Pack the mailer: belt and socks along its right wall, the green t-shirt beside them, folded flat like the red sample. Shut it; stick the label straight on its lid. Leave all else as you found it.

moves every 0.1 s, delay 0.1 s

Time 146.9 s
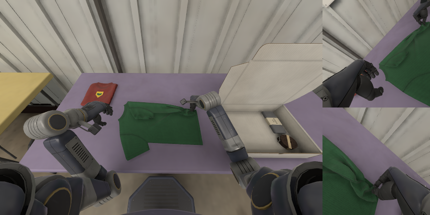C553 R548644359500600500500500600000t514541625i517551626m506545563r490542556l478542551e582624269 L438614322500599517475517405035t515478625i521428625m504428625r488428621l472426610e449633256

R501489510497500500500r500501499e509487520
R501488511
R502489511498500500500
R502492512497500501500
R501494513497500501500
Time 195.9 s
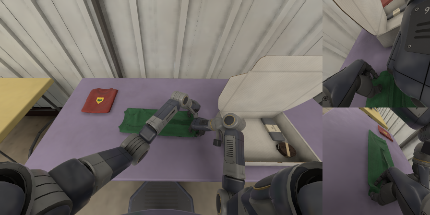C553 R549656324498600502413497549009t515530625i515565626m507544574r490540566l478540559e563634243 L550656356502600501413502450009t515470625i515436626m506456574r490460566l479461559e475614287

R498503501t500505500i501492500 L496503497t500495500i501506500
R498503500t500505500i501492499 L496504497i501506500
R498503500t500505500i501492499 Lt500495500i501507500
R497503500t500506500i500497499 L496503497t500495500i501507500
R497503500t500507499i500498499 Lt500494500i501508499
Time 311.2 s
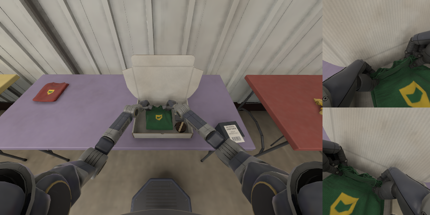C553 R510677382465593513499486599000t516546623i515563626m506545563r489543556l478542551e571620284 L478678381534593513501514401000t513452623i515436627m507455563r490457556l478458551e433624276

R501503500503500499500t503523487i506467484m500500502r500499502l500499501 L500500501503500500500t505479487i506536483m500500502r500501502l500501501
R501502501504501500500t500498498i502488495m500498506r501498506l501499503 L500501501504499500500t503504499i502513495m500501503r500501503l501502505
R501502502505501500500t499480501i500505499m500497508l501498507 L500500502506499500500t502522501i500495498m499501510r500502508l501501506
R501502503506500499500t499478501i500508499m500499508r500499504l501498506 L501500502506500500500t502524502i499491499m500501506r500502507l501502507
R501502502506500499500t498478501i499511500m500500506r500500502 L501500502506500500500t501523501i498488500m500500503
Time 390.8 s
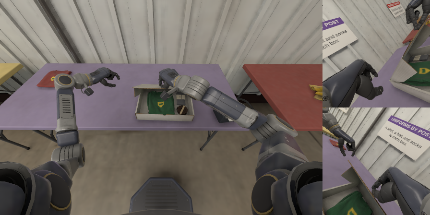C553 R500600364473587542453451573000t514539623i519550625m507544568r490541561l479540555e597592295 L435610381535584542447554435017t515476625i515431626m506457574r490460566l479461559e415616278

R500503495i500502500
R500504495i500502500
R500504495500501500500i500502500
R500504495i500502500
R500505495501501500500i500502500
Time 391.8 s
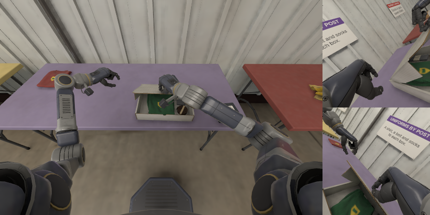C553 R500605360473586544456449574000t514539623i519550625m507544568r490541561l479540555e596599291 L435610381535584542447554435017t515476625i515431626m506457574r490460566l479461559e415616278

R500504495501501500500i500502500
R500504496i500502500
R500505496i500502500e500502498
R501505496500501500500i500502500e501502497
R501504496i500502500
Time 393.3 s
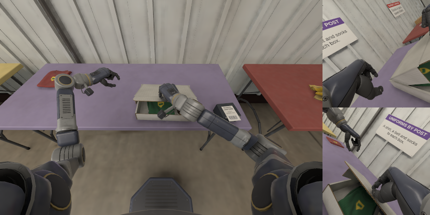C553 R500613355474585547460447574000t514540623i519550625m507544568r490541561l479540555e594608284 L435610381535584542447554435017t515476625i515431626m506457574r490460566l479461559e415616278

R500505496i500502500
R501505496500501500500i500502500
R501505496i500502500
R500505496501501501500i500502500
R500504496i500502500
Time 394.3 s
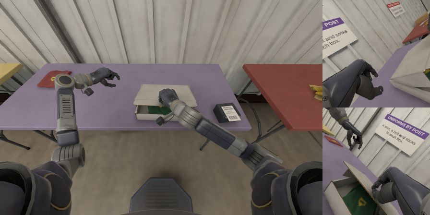C553 R500619352475584549462445575000t513541622i521548625m507544568r490541561l479540555e592614277 L435610381535584542447554435017t515476625i515431626m506457574r490460566l479461559e415616278

R500505496501501500500t501497502i495506502m500500497r500501497l500501498e500503496
R501505496t501490504i495508503m500500503r500500502l501500501e500503495
R501505497i497503501m500500509r500498508l501499506e499504494
R501505497500501501500t502494502i499500500r500498508e498504495
R500505497l500499505e498504495
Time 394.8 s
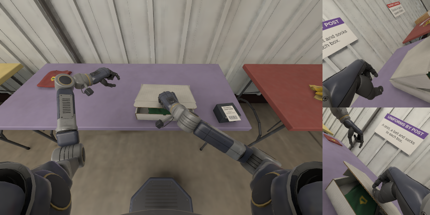C553 R500621351476583550463445575000t513540622i518555626m507543568r490541561l479540555e592616274 L435610381535584542447554435017t515476625i515431626m506457574r490460566l479461559e415616278

R500505497t501499501i499498500
R500505496501501500500
R500505496
R500505497t501500501i500498499
R501505498t501500501
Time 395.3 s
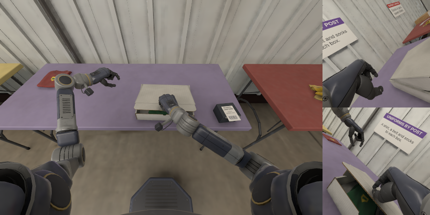C553 R500624350476583551465444575000t514540623i517553626m507544574r490540566l479539560e590619271 L435610381535584542447554435017t515476625i515431626m506457574r490460566l479461559e415616278

R501506497500501500500t501501501
R500506497t501502501i500498500
R500505498501501500500
R500505498t502507498i502490497m500500499r500500499l500500499
R500505497501501501500t503515494i504481493m500500497r500500497l501500497
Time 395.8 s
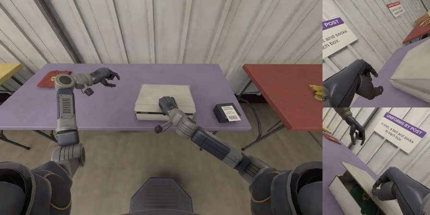C553 R500627349477583551466444575000t514542624i516554626m507544574r490540566l479539560e589621268 L435610381535584542447554435017t515476625i515431626m506457574r490460566l479461559e415616278

R501505497t502511496i502485495
R501505497t501502499i501494498m500500497r500500497l501501497
R500505498500501500500t501501499i501497499m500500497r500500497l500500497
R501506498t501501500i501499500r500501498l500501498
R501506497t501502499m499500500r500501500l500500501
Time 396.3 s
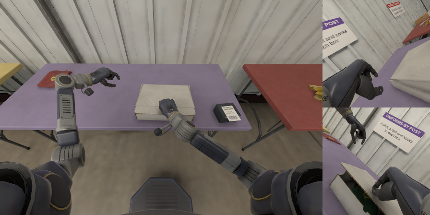C553 R500630348477582552467443575000t514540624i517551625m507544570r490540562l479540556e588623264 L435610381535584542447554435017t515476625i515431626m506457574r490460566l479461559e415616278

R501505497501501500500t501504499i501498499m500500501
R500505497i501496498l500500501
R500505498t501503499m500500499r500500499l500500499
R500505498
R501505498501501500500i500496499
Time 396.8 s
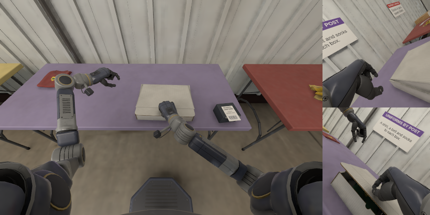C553 R500633347477582553468442575000t514542624i518553626m507544570r490541562l479540556e586625261 L435610381535584542447554435017t515476625i515431626m506457574r490460566l479461559e415616278

R501506498
R500506498500501500500
R500505498
R501505498501501500500
R500506498
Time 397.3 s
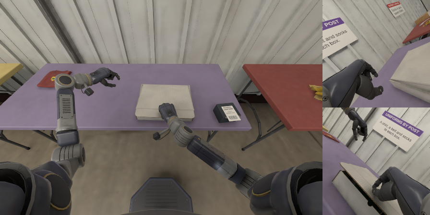C553 R500636347478581554470442575000t514542623i517553626m506544569r490541561l478540555e585626258 L435610381535584542447554435017t515476625i515431626m506457574r490460566l479461559e415616278

R500506498500501501500t501501499
R501505498
R501505498
R500505498501501500500i501496499
R500506498
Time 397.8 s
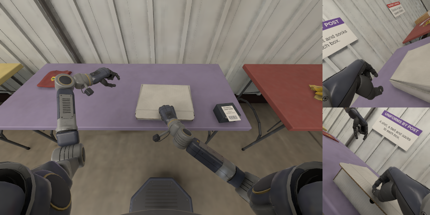C553 R500639346478581555471441575000t514542623i517553626m506544569r490541561l478540555e584627255 L435610381535584542447554435017t515476625i515431626m506457574r490460566l479461559e415616278

R501506498
R501505498500501500500
R500505498
R500506498501501500500
R501506498
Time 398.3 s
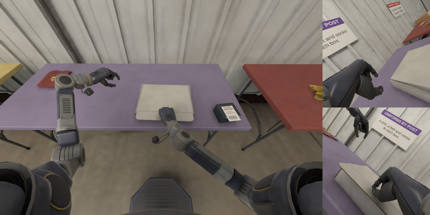C553 R500643346479580556472440575000t514542623i518552626m506544569r490541561l478540555e583628252 L435610381535584542447554435017t515476625i515431626m506457574r490460566l479461559e415616278

R501505498
R501505499i500497499
R500506499500501501500
R500506499
R500505498501501500500
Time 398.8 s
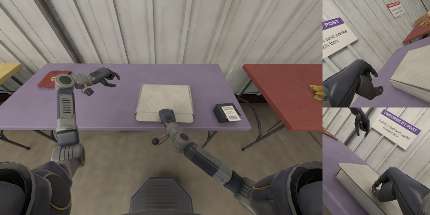C553 R500646346479580557473440575000t514542623i518552626m506544569r490541561l478540555e582629250 L435610381535584542447554435017t515476625i515431626m506457574r490460566l479461559e415616278

R501505498
R501504499
hold
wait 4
R502500500
hold
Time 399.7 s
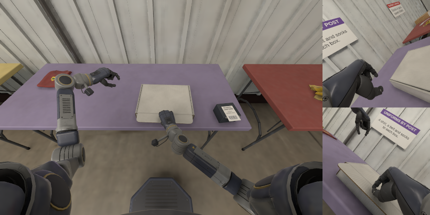C553 R500648345480579557474439575000t514542623i518552626m506544569r490541561l478540555e581629249 L435610381535584542447554435017t515476625i515431626m506457574r490460566l479461559e415616278

hold
Rt500501499
R501499499 L501501499
Re500505501 L501504499e498503500
Re500509503 L500508499e497508500
Re500513504 L500511499e498512501
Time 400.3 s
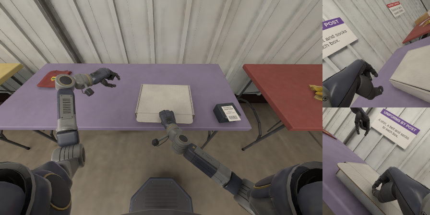C553 R501647346480579558474439575000t514541623i518552626m506544569r490541561l478540555e581629250 L435611381535584542447554435017t515476625i515431626m506457574r490460566l479461559e415616278

Re500515504 L501513499e500514501
Re500517505 L501516499e500517501
Re499518506 L501517499e500518501
Re499519506 L500518499e500519501
Re498519506 L500517499e500518501
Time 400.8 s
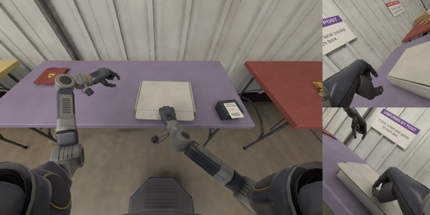C553 R501638346480579557474439575000t514541622i518552626m506544569r490541561l478540555e582629252 L435611381535584542447554435017t515476625i515431626m506457574r490460566l479461559e415616278

Re498518506 L501517499e500517501
Rt500503500e498515505 L501514499e500515501
Rt501503500e498513504 L501512498e500512501
Ri500497499e498509504 L500508498e500509501
R501500499 L500505499e500505501
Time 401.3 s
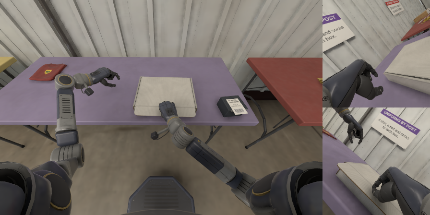C553 R501629345480579557474439575000t514541623i518552626m506544569r490541561l478540555e581628255 L435610381535584542447554435017t515476625i515431626m506457574r490460566l479461559e415616278

hold
hold
hold
hold
L507499503t500494500i500506500
L514498507499500501500
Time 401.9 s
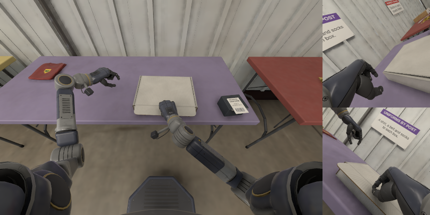C553 R501628346480579558474439575000t514541623i518552626m506544569r490541561l478540555e581628255 L434610381535584542447554435017t515476625i515431626m506457574r490460566l479461559e415616278

L521497512498499502500t500494500i500506500
L526497515t500495500i500506500
L528497517499499502500t500495500i501506500
L527497517498499502500t500495500i501506500
L528496517498498502500t500495500i501506500
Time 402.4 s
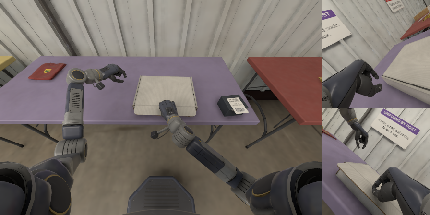C553 R501628346480579558474439575000t514541623i518552626m506544569r490541561l478540555e581628255 L446609389532586540446551433005t515468625i516440626m506457574r490460566l479461559e417613284

L528496517498498502500t499495500i500506500
L528497517498499502500t499495500i500506500
L528498516498499501500t500494499i501505499
Rt500502499 L527500515499498501500t501496499i501505499
R500500499i501497499 L527502515499498502500t501490496i502510496m500500499r500500498l500500499
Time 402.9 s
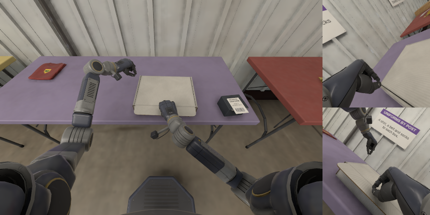C553 R501628345480579558474439575000t514541623i518552626m506544569r490541561l478540555e581628255 L459608398528589537446547430000t515461625i516447626m506457574r490460566l479461559e422607293

L528505514t500494498i500505498m500500497r500500497l500500497
L528507513499500501500e512489513
Rt501502499 L528509513499499501500t501495499m500500497r500500497
L528508513499499501500i501505499m500500497r500499498l500499498
L528509513499499501500t501495499
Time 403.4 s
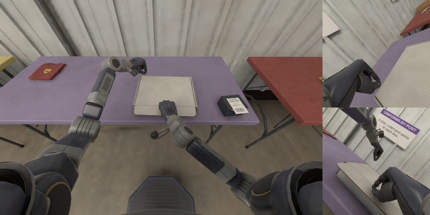C553 R500628345480579558474439575000t514541623i519552626m506544569r490541561l478540555e581628255 L476612407525590535447543427000t514460624i517449625m506456571r491460563l478461556e429602301

L527509513499499501500m500500498r499499499
L528509513499499501500t501496498i501505498
L528509512499499501500
L526510512499499501500r500500499l501500500
L524512511499499501500i501504499
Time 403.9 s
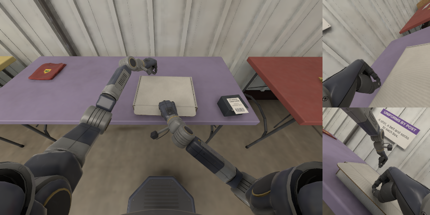C553 R500628345480579558474439575000t514541623i519552626m506544569r490541561l478540555e581628255 L491618415523592532447540425000t515460624i517449625m506456568r490459561l478460555e441595308

L521515509499499501500
L516517507t500496499
L508517503
L502514499
L500508498t500496499
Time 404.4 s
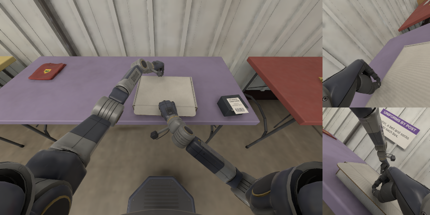C553 R500628345480579558474439575000t514541623i519552626m506544569r490541561l478540555e580628255 L500627420521593531447538424000t515460624i518449626m506456568r490459561l479460555e452588311

L499502498
Lt501493497i501507497
Lt500497499i500503499
hold
Li500503499
L499499498
hold
L499499498
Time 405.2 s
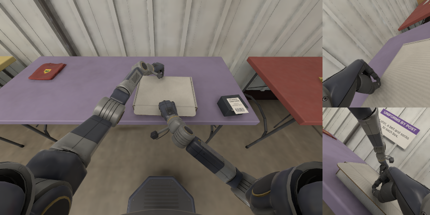C553 R500628345480579558474439575000t514541623i519552626m506544569r490541561l479540555e580628255 L500629420521593531447538424000t515459624i517448626m506456568r490459561l479460555e453588311

L499499498
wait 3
L500500498i501503499
L500501498
L500502498t501498499
L500503498t501491496i501510496
Rt501503500 L500504498t502484492i503518491m500500499r500499499l500500499
L500504498t502482491i503520490m500500497r500499498l500499498
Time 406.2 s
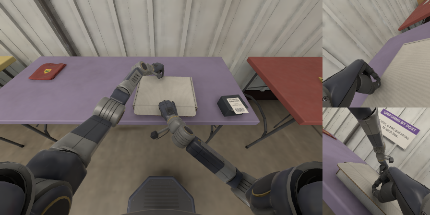C553 R500628346480579558474439575000t514541623i519552626m506544569r490541561l478540555e581628255 L500629421522592531448538424000t515459623i518448626m506456568r490459561l479460555e453588312

L500505498t502491496i503511496r500499497
Lt501500500i502502500m500500497l500499498
Lt501502500i501501500m500499498r500499498
L500504499t501500499i500504498m500499500r500500501l501500500
Ri499497499 Lt502492496i502513494m500500502r500500501
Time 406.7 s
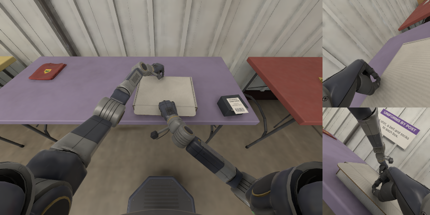C553 R500628346480579558474439575000t514542623i519552626m506544569r490541561l478540555e581628255 L500630421522592532448538424000t514457622i519447626m506456564r490458558l478459552e453588312

Lt502485493i503519491m500500501r499500500
Lm500500499r500499498l500500499
Lt502490496i501513494m500500497l500500498
Lt502500500i503504499m500500497r500499498
Lt502512502i500494502m500501510r500503509l500502508
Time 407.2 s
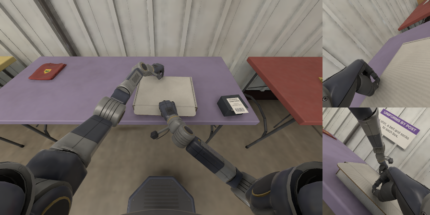C553 R500628346480579558474439575000t514542623i517553626m506544569r490541561l478540555e580628255 L500630421522592531448538424000t512456620i518449625m506456564r490457557l478459552e454588312

L500502497t501513503
Li496494502
Lt501510504i498500500r500500503
hold
Rt501502499 Lt501513504i500502499
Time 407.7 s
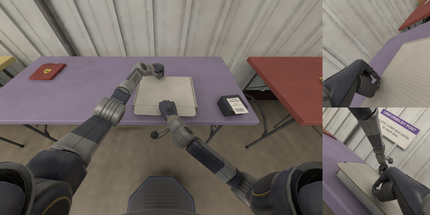C553 R500628345480579558474439575000t514542623i517553626m506544569r490541561l478540555e580628255 L500630421522592532448539424000t514459620i518445627m506457574r490460566l478461560e454588311

Lt501505502i501509497m500500499r500500499l501500499
Ri501497499 Lt502497499i502517493m500500497r500500497l501500497
Lt503490496i503521490
L500505497t503491497m500500497r500500497
L500505497t502498499i501511495m500500497r500500497l501500497
L499506497t501507502i501502499m500500497r500500497
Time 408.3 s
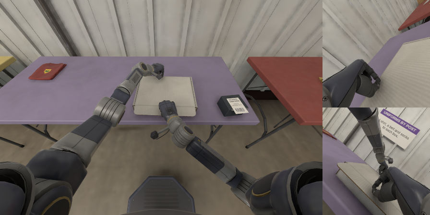C553 R500628346480579558474439575000t514541623i518552626m506544569r490541561l478540555e581628255 L500630421522592532448538424000t513458620i517451624m506457571r490460563l479461557e454588312

L499507497t501510503i500499501m500500497r500500497
Ri500497499 L500507497t501509503i499501500m500500497r500499498l500499498
L500508497t502501500i502510496m500499498
Lt503494497i504518491m500499498
Lt503493498i503518491m500499498r500499498l500499499
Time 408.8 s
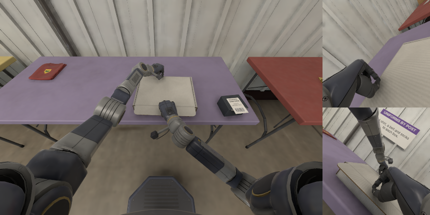C553 R500628346480579558474439575000t514541623i518552626m506544569r490541561l479540555e580628255 L500630421522592532448539424000t514458619i518449626m506456567r490460560l479460554e454588312

Lm500499497l500499498
Lt503492499
L499508497499500501500i504517492r499499498
hold
hold
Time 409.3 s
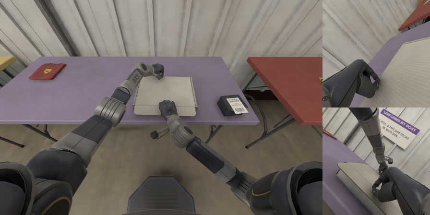C553 R500628346480579558474439575000t514541623i518552626m506544569r490541561l478540555e580628256 L500630421522592532448539424000t513457619i517451624m506455563r491459557l479459552e454588312

Lt504493498r500498499
R500502501500501500500
R499504501501501500500 Lt504492498i504519491
R498506501
R499506501501501501500
R499507500502501501500t501506498i501491497
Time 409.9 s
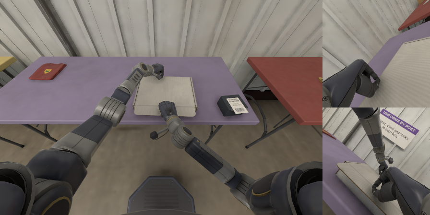C553 R500629346480579559475438574000t514542623i518553626m506544569r490541561l478540555e580629255 L500630421522592532448538424000t513457619i517451625m506455563r490457556l479459551e454588312

R499508500503501501500t502513494i502484493m500500499r500501499l500501499 Lt504492498
R500509501503501501500t503516492i504479490m500500497r500501498l500501498
R500510501503500500500t503514493i502481490r500500497 Li504520491
R500509501503500500500t503507498i499487494m500500497r499501497l501501498 Lt504492498
R502510501502501501500t506501501i503491497m500501498l500501498
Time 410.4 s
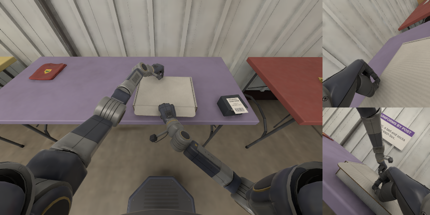C552 R500632346479575563477433571000t509549619i517550625m506544566r490541559l478541554e580629252 L500630421522592532448538424000t513456619i517450625m506455563r490457556l479459551e454588312

R501511501502501501500t506498502i501494498m500501500r500501500l501500500 Lt503508505i500499500m500502511r500503510l500502508
R498513500502501500500t503498502m500500502r500500502l500499502 L499508499t503506505
R500514502503501500500t503498502i496493497m500499503r500499503 Lt503505504
R502515504502501500500i499491497m500499503l500499502 Lt502504503
R502514505r500499502 Lt502503503
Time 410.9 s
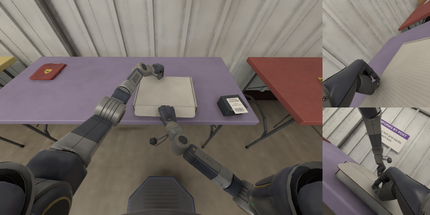C552 R500633346478569569480428566000t510551619i519552626m506544567r490542559l478541554e581629250 L500630422522592532448539424000t513455621i516446626m506457574r490460565l478461559e454588313

R503512505499502499500t506497502m500500502
Rt506499502 Lt502503503
Rt506500502i500488496 Lt502503501i501508498
R500501502500500500500t506501501i500487495m500500499r500501499 L500502502500500500500t503495498i502517494m500500498r500500498l501500498
Rt507502500i501485494l501500499 Lt504487494i504525490m500500497r500500497
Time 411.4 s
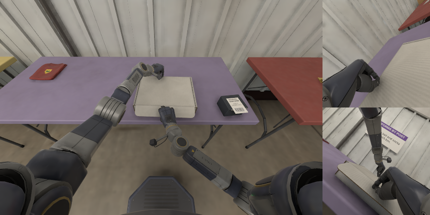C552 R500634346478568570481426565000t509552620i518553626m506544569r490541561l478540555e580629249 L500630422522592532448539424000t513453623i516444627m506457574r490460566l478461559e454588313

Ri502486494 Lt504485493i505525489m500500497l501500497
Rt507499502i501492497 Lm500500497r500500497
L500502498t505486493i505522490m500500497r500500497l501500498
Rm500500501r500500501l500500501 Lt504490494i504518492m500500497l500500498
Lt503503500i502494502r500500498
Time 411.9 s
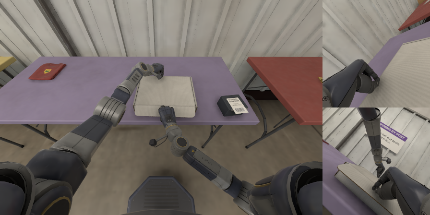C553 R499633346478567571481426564000t508550621i518548625m506544568r490541560l479540554e580629248 L500630421522592532448539424000t512454622i516448626m506457570r490460562l479461556e454588312

Rt507500501 Lt503502500
Li502495501
Lt503501501i502495501
Lt505497501i502495501
Lt505497501i502495501
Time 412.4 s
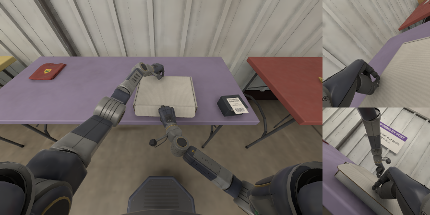C553 R499633345478567571481426564000t508551621i518548625m506544569r490541561l479540555e581629248 L500630421521592532448539424000t513454621i518442627m506457568r490460560l479461554e454588312

Lt506497501i503495501
Lt504500502
Lt502504503i501497500
Lt499509503i500498500
Lt498510502
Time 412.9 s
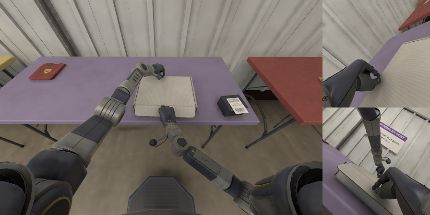C553 R499633345478567571481426564000t508551621i518548625m506544569r490541561l479540555e581629248 L500630421522592532448539424000t520450622i522435629m506457568r490460560l479461554e454588312

Lt499504499i500502499
Lt498503498i500502499
Lt498503498i500502499
L499501499t497507500i500504499
L499501499t496508503
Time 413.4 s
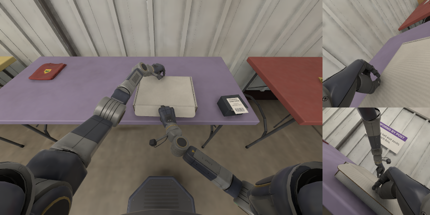C553 R499633345478567571481426564000t508551621i518549625m506544569r490541561l479540555e580629248 L500630421522592532448539424000t518453620i522436628m506457568r490460560l479461554e454588312

L500502499t497504504i500504499
L500503499t498497502
L499506499
L499507499t498497501i499502499
L500506499t497503503
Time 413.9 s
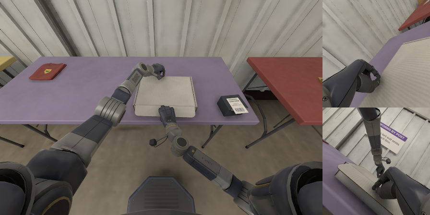C553 R499633346478567571481426564000t508551621i518549625m506544569r490541561l479540555e580629249 L500631421522592532448539424000t516450621i522440627m506457568r490460560l479461554e454588312

Lt497508504
Lt496514504i500503499
L499507499t498506500
Lt499505500
Lt499505499
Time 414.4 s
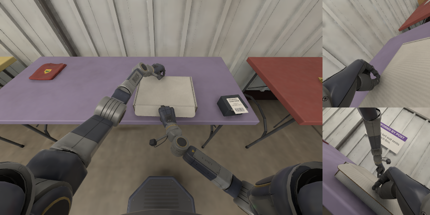C552 R499633346478567571481426564000t508551621i518549625m506544569r490541561l479540555e580629249 L501630422522592533448539424000t515449622i521439626m506457568r490460560l479461554e455588312

Lt500506500
Lt499510502
Lt498516505i500503499
Lt499515506i500504499
R501506501498500499500 Lt500511505i500505498
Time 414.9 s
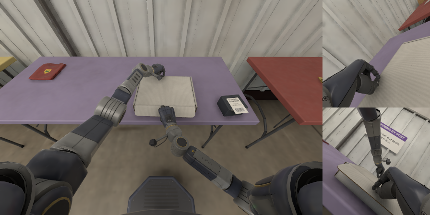C553 R499633346478567571481426564000t508551621i518549625m506544569r490541561l479540555e580629248 L500631422522592533448539424000t515451619i521441626m506457568r490460560l479461554e455588312

R502507502496500498500 Lt501508505i500502500
R503509503495500498500 Lt502506504i499500500
R503509502496500499500t507491504i499502501m500499501r500499501l500500501 Lt503506504i499500500
Ri499501500m500499503r500499502l500499502 Lt503509505i500501500
Rt506493504i499499500m500499504r500499503l501499503 Lt502514505
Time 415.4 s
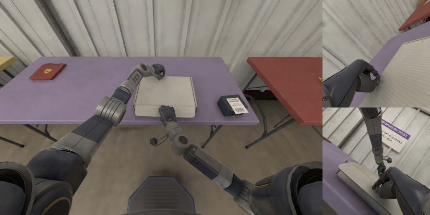C552 R500634346478570568479429567000t509552620i518551625m506544569r490541562l478540556e581629249 L500631422522592533448539424000t517450621i521440626m506457568r490460560l479461554e455588312

R500500500500500500500t507498502i501493498m500500503l501500502 L500501500500500500500t501519505i500502499
Rt507499501i501492497m500500501r500500501l501500500 Lt502518505
R501503501t508503499i502488495m500500499r500501498l500501498 Lt502517504
Rt507500500i501490496m500500498r500500497 Lt501516504
Rt507499501i500492497r500501498 Lt501515503
